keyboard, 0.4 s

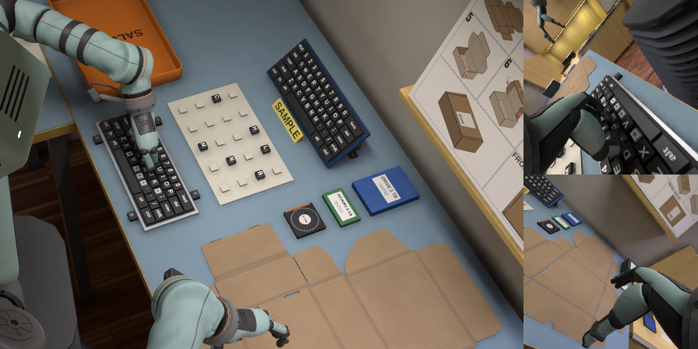R 61 1190 570, 0 100 0, 97 0 26, 81, tips 13 -10 103, 18 89 104, 3 90 105. L -132 1379 1044, 1 100 0, -43 0 90, 9, tips 15 -24 89, 15 -53 92, 5 -37 57. Base. Camera 1393, 6 80 60, 100 -7 0

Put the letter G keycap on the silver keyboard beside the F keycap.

L> d2 r7 w1 z4 thumb -1 2 0
